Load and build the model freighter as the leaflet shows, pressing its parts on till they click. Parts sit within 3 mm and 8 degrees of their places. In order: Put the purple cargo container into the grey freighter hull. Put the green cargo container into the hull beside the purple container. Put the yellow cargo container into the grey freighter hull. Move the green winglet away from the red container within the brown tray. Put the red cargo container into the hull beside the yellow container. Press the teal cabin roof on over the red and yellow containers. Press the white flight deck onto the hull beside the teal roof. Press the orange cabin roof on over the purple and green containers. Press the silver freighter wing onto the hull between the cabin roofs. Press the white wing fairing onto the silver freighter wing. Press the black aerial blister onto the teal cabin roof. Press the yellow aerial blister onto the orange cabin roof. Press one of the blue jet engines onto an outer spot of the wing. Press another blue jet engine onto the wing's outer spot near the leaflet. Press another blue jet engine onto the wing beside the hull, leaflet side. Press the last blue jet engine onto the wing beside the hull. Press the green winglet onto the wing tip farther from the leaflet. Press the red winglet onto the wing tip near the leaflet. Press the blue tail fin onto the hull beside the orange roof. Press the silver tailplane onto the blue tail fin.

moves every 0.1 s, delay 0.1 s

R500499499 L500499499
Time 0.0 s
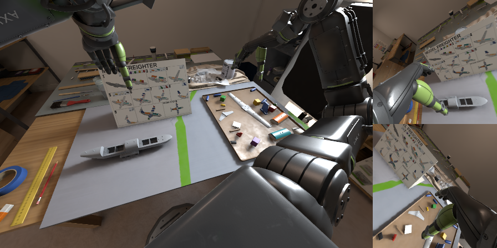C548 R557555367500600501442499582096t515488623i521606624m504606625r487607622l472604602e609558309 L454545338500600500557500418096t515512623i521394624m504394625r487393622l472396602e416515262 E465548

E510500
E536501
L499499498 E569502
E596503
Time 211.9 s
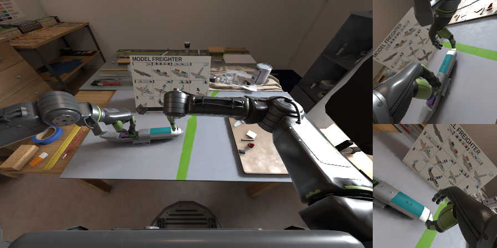C549 R486602343499600502489498599053t515512624i524581626m506581625r490541566l479539559e566562314 L445597324501600500446500416000t515459624i524451625m506450625r490459561l479460555e370549257 E500549

hold
hold
R501499499
R503499498t500505500i500495500m500495500
R510498495500497500500e510495499
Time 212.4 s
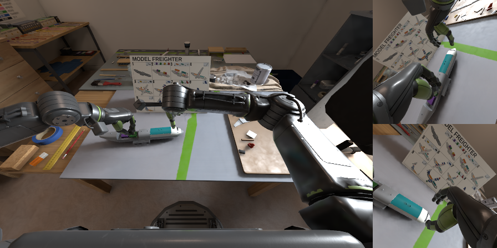C549 R486599343499600502489498599053t515512624i524581626m506581625r490540566l479539560e566561314 L445597324501600500446500416000t515459624i524451625m506450625r490459561l479460555e371549257 E500549

R520497491500494500500t500505500i500495500m500495500
R534495485500490500500t500504500i500495500m500495500
R545494480500486500500t500504500i500494500m500495500
R553493476499483500500t500504500i500494500m500495500
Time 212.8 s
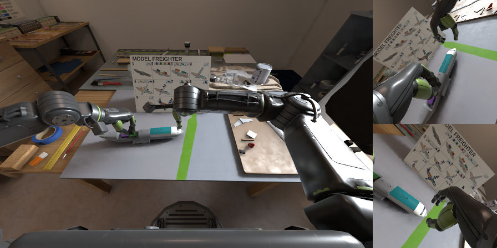C549 R494598339499600502480498598041t515518624i524574626m506574625r490540566l479539560e577559312 L445597324501600500446501416000t515459624i524451625m506450625r490459561l479460555e371549257 E500549

R557493474499481499500t500504500i500494500m500495500
R558493474499481499500t500504500i500494500m500495500e567493456
R558493473499481500500t500505500i500494500m500495500e565491445
R558492473499481500500t500505500i500494500m500495500e560490436
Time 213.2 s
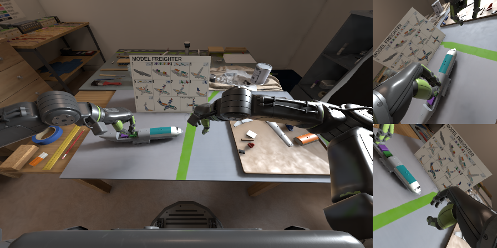C549 R518595329499600502455498589029t515523625i524566626m506568625r490540566l479539560e606558298 L445597324501600500446501416000t515459624i524451625m506450625r490459561l479460555e370549257 E500549

R558493474499481500500t500505500i500494500m500495500
R553494476499482500500t500505500i500494500m500495500
R547494479499484500500t500505500i500494500m500495500
R535495485499488500500t500505500i500494500m500495500
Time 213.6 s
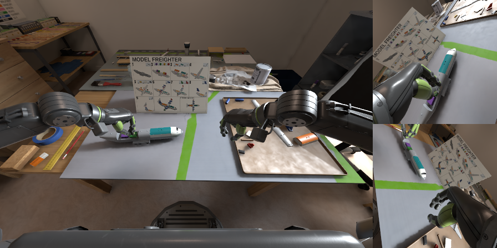C549 R542593318500600501432499573016t515529625i524559626m506561625r490540566l479539560e628555268 L445598324501600500446500416000t515459624i524451625m506450625r490459561l479460555e370549258 E500549

R523496491499493500500t500505500i500493500m500495500
R512498496499496500500t500505500m500495500
Rt499506500m500495500
Rt499506500m500495500
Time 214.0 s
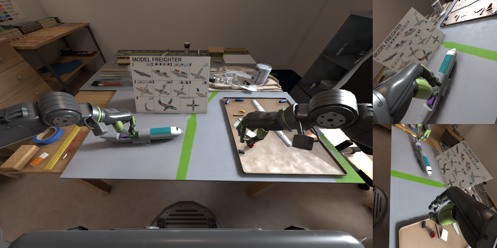C549 R554592313499600500423499564003t516535625i524551626m506555625r490540566l479539560e633553254 L445598324501600500446500416000t515459624i524451625m506450625r490459561l479460555e370549258 E500549

Rt500506500
Rt501505498i499498499m500498499
Rt501512496i498494498m500494497r500500498l500500498
R500500500t502515494i498493497m499493496r500500497l500500497
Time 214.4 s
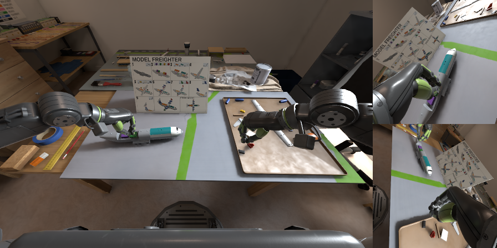C549 R554592313499600500423500564000t515541624i523550625m506551625r490540566l479539559e633553254 L445598324501600500446500416000t515459624i524451625m506450625r490459561l479460555e370549258 E500549

Rt501509497i499496498m499496498r500500497l501500497
R499500500t500503499i500499499m500499499r500500497l501501497
Rr500500497
Rr500501498l500501498
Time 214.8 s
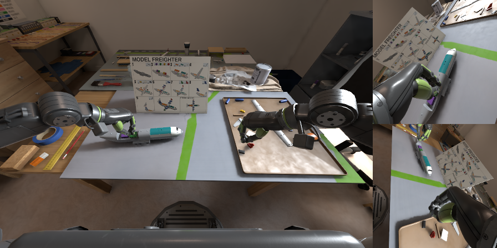C549 R554592313499600500423500564000t515542624i524550625m506550625r490540562l479540555e633553254 L445598324501600500446500416000t515459624i524451625m506450625r490459561l479460555e370549258 E500549

hold
B501498499
B503492496
Rl500500501 B505482491
R503500501500500500500 B508472486
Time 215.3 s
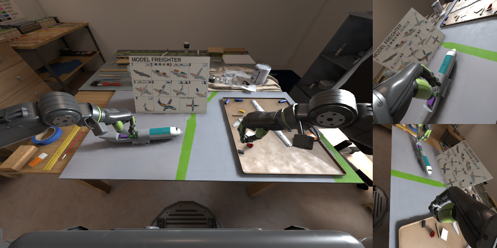C549 R554592313500600500423500564000t515542624i524550625m507551625r490541560l479541554e634553254 L445598324501600500446501416000t515459624i524451625m506450625r490459561l479460555e371549258 E500549

R505501501 B511464481
B513456477
B515450474
B517444471
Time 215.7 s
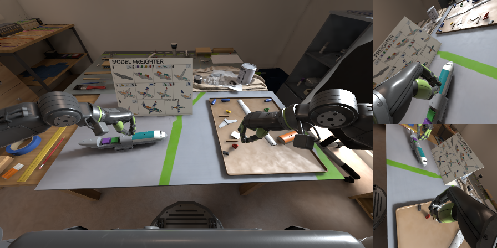C549 R554592313500600500423500564000t515542624i524550625m507551625r490541560l478541555e634553254 L446598324501600500446501416000t515459624i524451625m506450625r490459561l479460555e371549258 E500549

B518440469
B518437467
B518436466
B519435466
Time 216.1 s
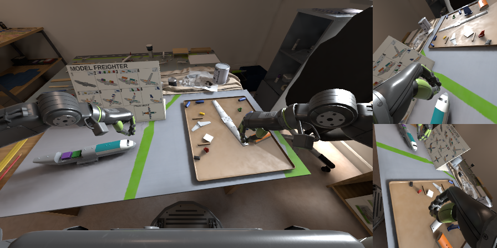C549 R554592313500600500423500564000t515542624i524550625m507551625r490541560l478541555e633553254 L445598324501600500446500416000t515459624i524451625m506450625r490459561l479460555e370549257 E500549

B519436467
B518439469
B517443471
B515448473
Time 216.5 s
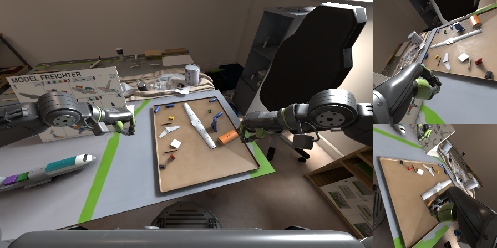C549 R553592313500600500423500564000t515542624i524550625m507551625r490541560l478541555e633553254 L445598324500600500446500416000t515459624i524451625m506450625r490459561l479460555e369549257 E500549

B513455476
B511462480
B509470485
B507480490
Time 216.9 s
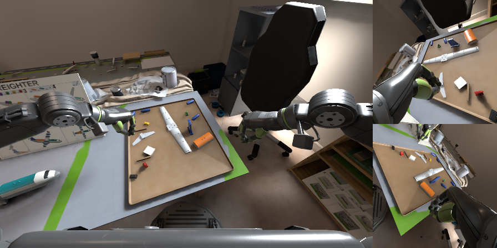C549 R553592313499600500423500564000t515542624i524550625m507551625r490541560l478541555e632553254 L445598324500600500446500416000t515459624i524451625m506450625r490459561l479460555e369549257 E500549

B504489494
hold
hold
hold
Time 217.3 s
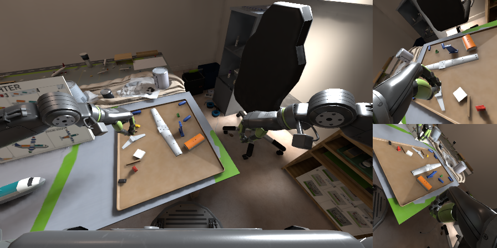C549 R553592313500600500423500564000t515542624i524550625m507551625r490541560l478541555e632553254 L444598324500600500446500416000t515459624i524451625m506450625r490459561l479460555e369549257 E500549

Rt501503499m499498500
hold
Rm500498499
Rm500498499
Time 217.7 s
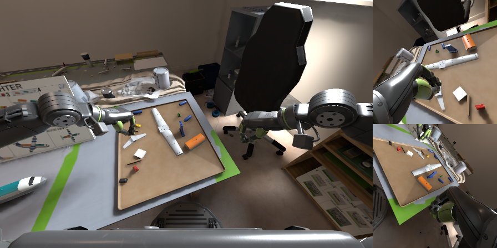C549 R554592313500600500423500564000t515542624i524550625m506550625r490541560l478541555e633553254 L445598324501600500446500416000t515459624i524451625m506450625r490459561l479460555e370549258 E500549

hold
hold
L507499500500505500500t500498500i500499500m500499500
L515500501500512500500t500510502i501487502m500487502r500500502l500500502
L523500503500519500500t500525501i501476502m501475501l500501504
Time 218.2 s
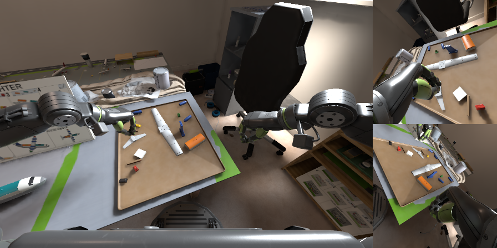C549 R554592313500600500423500564000t515542624i524550625m506550625r490541560l478541555e633553254 L446598324501600500444501417000t515459624i524450625m506450625r490459561l479460555e370549259 E500549

L530500504500525500500t500530500i500473500m500474500r500500502l500501504
L536500504501530500500m500479499r500500502
L539500504501532500500i499487498m499488499r500500502
L540500505500533500500r500500502
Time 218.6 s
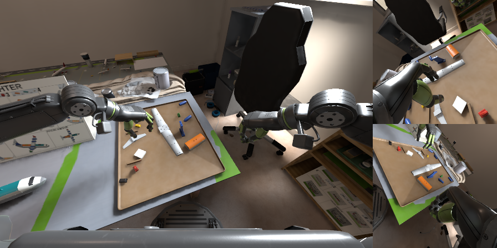C549 R554592313500600500423500564000t515542624i524550625m506550625r490541560l478541555e633553254 L459598325500600500418500443050t515487625i525423626m507421626r490459564l478461559e375549271 E500549

L540500505500534500500i499496500e530500542
L540501504501534500500r500501501
L540500504501534500500
L540500504500534500500
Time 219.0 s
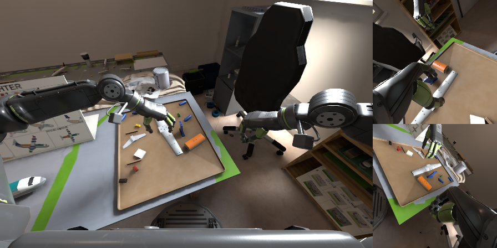C549 R554592313500600500423500564000t515542624i524550625m506550625r490541560l478541555e633553254 L477598328500600500400500491060t515491624i524415625m506415625r490459565l478461560e388550289 E500549

L540500504500534500500
L539501504501534500500e552504532
L539501504501533499500
L538503504501532500500
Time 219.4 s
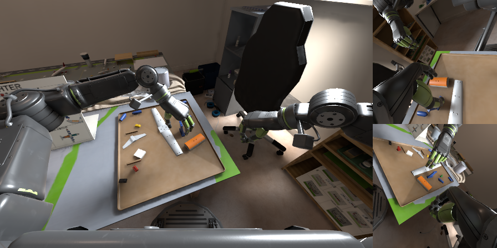C549 R554592313500600500423500564000t515542624i524550625m506550625r490541560l478541555e633553254 L494599329500600500409500542060t515491624i523415626m506415625r490460566l478461560e409553305 E500549

L535508503500530500500
L525517502501522500500
L514525501501513500500
L505525500501506500500e514511501
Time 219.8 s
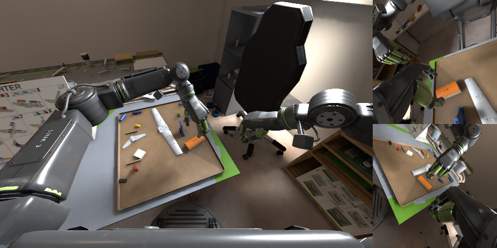C549 R553592313500600500423500564000t515542624i524550625m506550625r490541560l478541555e632553254 L509603331500600499435500576060t515491624i523415626m506415625r490460566l478461560e432557313 E500549

L501520499e505506500
L499510499e501504500
Le500502500
L499499499
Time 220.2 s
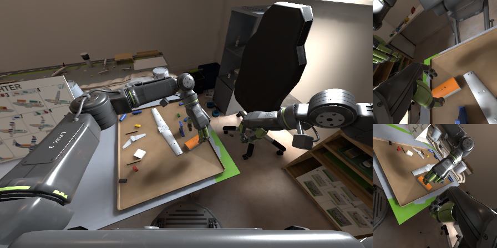C549 R553592313500600500423500564000t515542624i524550625m506550625r490541560l478541555e633553254 L511612331500600500439500580060t515491624i523415626m506415625r490460566l478461560e436560313 E500549

hold
hold
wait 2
L497499500
hold
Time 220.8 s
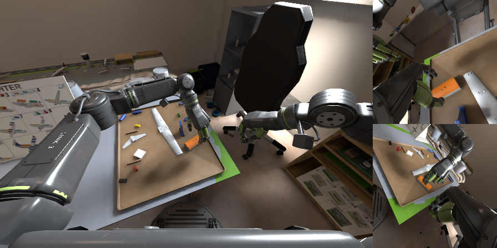C549 R553592313500600500423500564000t515542624i524550625m506550625r490541560l478541555e633553254 L511612331500600500439500579060t515491624i523415626m506415625r490460566l478461560e436560313 E500549

hold
hold
L499506498500501500500
L499513498
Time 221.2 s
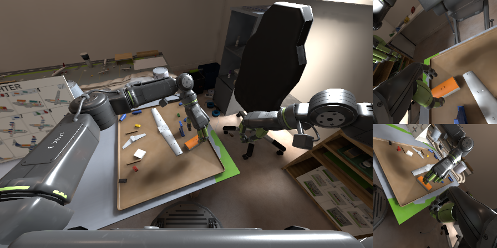C549 R553592313500600500423500564000t515542624i524550625m506550625r490541560l478541555e633553254 L510612332500600500439500580060t515491624i523415626m506415625r490460566l478461560e436560313 E500549

L499517499500501500500
L499517499
L499515498500501500500
L499512499
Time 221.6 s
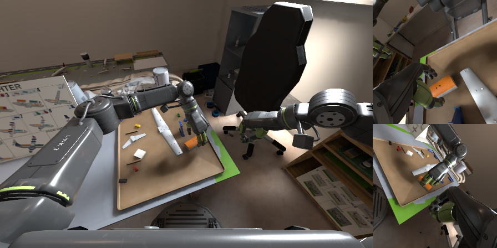C549 R553592313500600500423500564000t515542624i524550625m506550625r490541560l478541555e633553254 L510620331500600500440500580060t515491624i523415626m506415625r490460566l478461560e437564313 E500549

L499511499
L499510499
hold
hold
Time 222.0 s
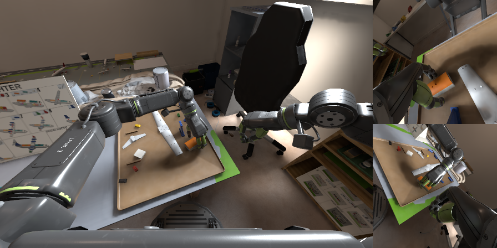C549 R553592313500600500423500564000t515542624i524550625m506550625r490541560l478541555e633553254 L510625331500600500441500581060t515491624i523415626m506415625r490460566l478461560e437567312 E500549

L500499499t500495500i500505500m500505500
hold
Lt500495500i500505500m500505500
Lt500496500i500505500m500505500
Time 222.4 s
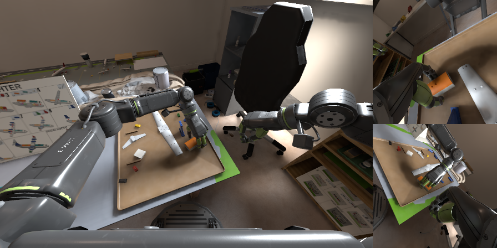C549 R553592313500600500423500564000t515542624i524550625m506550625r490541560l478541555e633553254 L510625331500600500441500581052t515487624i523420626m506420625r490460566l478461560e437568312 E500549

Lt500496500i500505500m500505500
Lt500496500i500505500m500505500
Lt500496500i500506500m500505500
Lt500499500i500501500m501500500
Lt501492499i500503499m500503499r500500499l501500499
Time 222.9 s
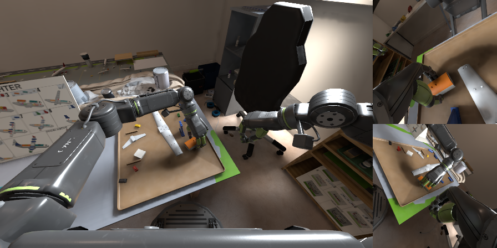C549 R553592313500600500423500564000t515542624i524550625m506550625r490541560l478541555e633553254 L510625331500600500441500581043t515484625i524426626m506426625r490460566l478461560e437568312 E500549

Lt501483497i499507498m500506498r500500497l501500497
Lt502479496i499510498m499509498
L499496499r500500497l501500497
L499491499t502479495i499511498m500510497r500500497
L499486500l501500498e498490501
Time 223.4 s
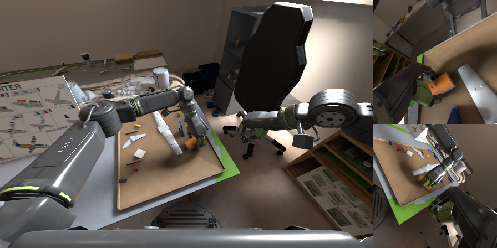C549 R553592313500600500423500564000t515542624i524550625m506550625r490541560l478541555e633553254 L510625331500600500441500581040t515481624i523426625m506426625r490460563l479461556e437568312 E500549

L499481500t501480496r500500497l500500498e499488502
L500472499l500500498e498485502
L500465499e498482502
L499462499r500499498l500499498e499482502
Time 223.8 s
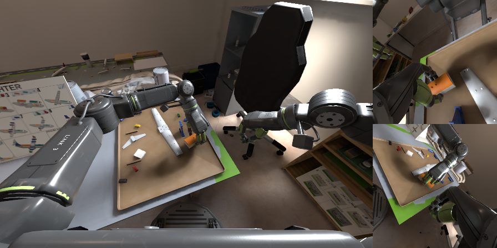C549 R553592313500600500423500564000t515542624i524550625m506550625r490541560l478541555e633553254 L510616331500600500441500581040t515481624i523426625m507426625r490460559l479461554e436563313 E500549

L499463499e499483501
L499471499e500485501
L499480500r500499499l500499499
L499489499
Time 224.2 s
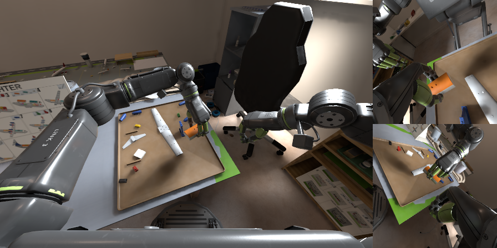C549 R553592313500600500423500564000t515542624i524550625m506550625r490541560l478541555e633553254 L510601331500600500441500581040t515481624i523426625m507426625r490459557l479460552e436555314 E500549

hold
Lr499499499l500499499
hold
hold
L491499498
